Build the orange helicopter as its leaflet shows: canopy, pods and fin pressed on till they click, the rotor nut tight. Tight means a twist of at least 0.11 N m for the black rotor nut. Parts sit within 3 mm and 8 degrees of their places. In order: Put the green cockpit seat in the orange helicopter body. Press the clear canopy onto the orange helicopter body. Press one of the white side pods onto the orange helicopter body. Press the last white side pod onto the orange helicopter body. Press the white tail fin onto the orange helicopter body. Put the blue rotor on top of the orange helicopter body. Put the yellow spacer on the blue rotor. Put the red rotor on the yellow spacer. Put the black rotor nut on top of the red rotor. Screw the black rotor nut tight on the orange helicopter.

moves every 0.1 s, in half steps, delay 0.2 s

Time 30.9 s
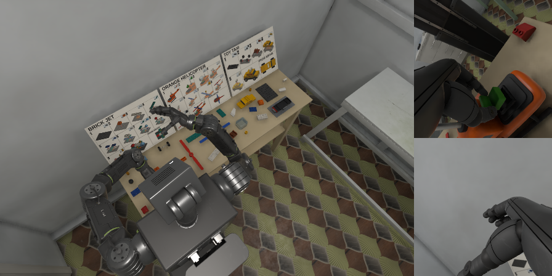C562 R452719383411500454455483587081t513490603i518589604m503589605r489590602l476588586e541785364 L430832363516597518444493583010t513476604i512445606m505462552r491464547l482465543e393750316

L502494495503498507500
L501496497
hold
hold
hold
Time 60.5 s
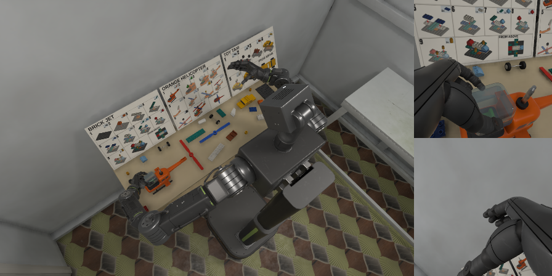C562 R533719445411500455455483588081t513490603i518589604m503589605r489590602l476588586e622785426 L426824361560571537561489422034t513493605i513432605m505462553r491464547l482465542e455743288

L498510496t500483498
L502514499
L503514501
L502514499
L502514499e506520504
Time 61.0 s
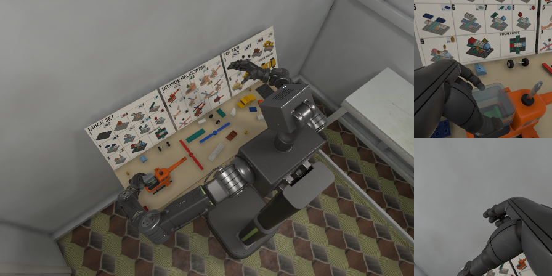C562 R533719445411500455455483588081t513490603i518589604m503589605r489590602l476588586e622785426 L425825360559573535560489421033t513493605i513432605m505462553r491464547l482465542e455744289

L504514498e509522500
L504514500e506522504
L504514498
L503512501
L502512499
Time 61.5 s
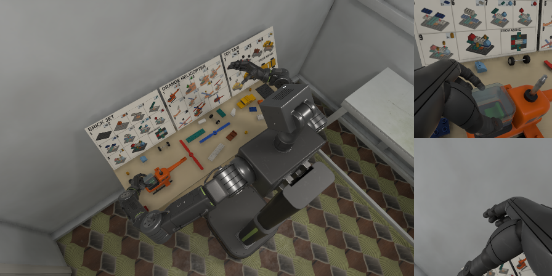C562 R533719445411500455455483588081t513490603i518589604m503589605r489590602l476588586e622785426 L425828360559573535560489421033t513493605i513432605m505462553r491464547l482465542e456747290

L502512499
L502510499e508520503
L502508499
hold
L504502498
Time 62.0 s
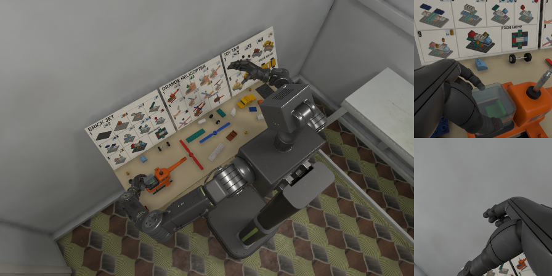C562 R533719445411500455455483588081t513490603i518589604m503589605r489590602l476588586e622785426 L425831360559573535560489421033t513493605i513432605m505462553r491464547l482465542e457750291

L511500499e506506493
L513498500e508506489
L515496499e509504487
L516498497501500506500e510504484
L514500498502500514500e515504480
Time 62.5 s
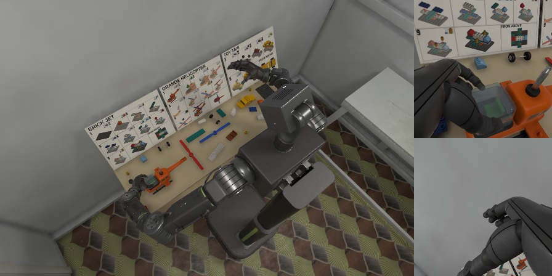C562 R533719445411500455455483588081t513490603i518589604m503589605r489590602l476588586e622785426 L426832360559573535560489421033t513493605i513432605m505462553r491464547l482465542e458752290

L514502498505500520500e519506475
L514504498505500524500e523510474
L513506498504500522500e523514478
L508508498e518516487
L506510499e513518494
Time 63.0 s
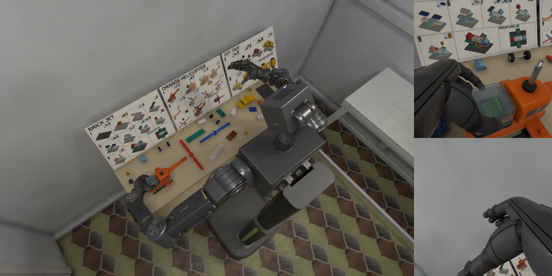C562 R533719445411500454455483588081t513490603i518589604m503589605r489590602l476588586e622785426 L428832360551578536561497421033t512493604i513432605m505462553r491464547l482465542e461753286

L504510500e511518499
L504512500
hold
L500500500500500500500
hold
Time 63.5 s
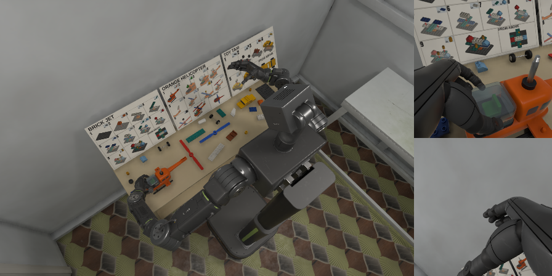C562 R533719445411500455455483588081t513490603i518589604m503589605r489590602l476588586e622785426 L428832360547580537561501421033t514493604i513432605m505462553r491464547l482465542e463755284

hold
hold
hold
L504496498
hold
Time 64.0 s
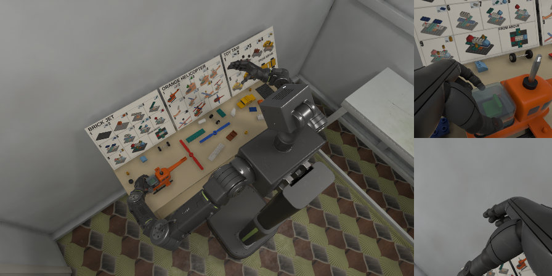C562 R532719445411500455455483588081t513490603i518589604m503589605r489590602l476588586e622785426 L428833360547580537561501421033t513493604i513432605m505462553r491464547l482465542e464755284

L502500499
L502502499
L502504499
L503504501
hold
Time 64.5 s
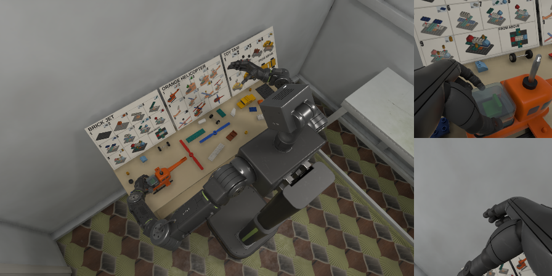C562 R533719445411500455455483588081t513490603i518589604m503589605r489590602l476588586e622785426 L428833360547580537561501421033t513493604i513432605m505462553r491464547l482465542e464755284

hold
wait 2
Rm500499500
Ri498500500m500484499r500491501l500498501
Ri496500500m500463488r500464495l502480506
Ri496500500m501453468r502446473l505455497
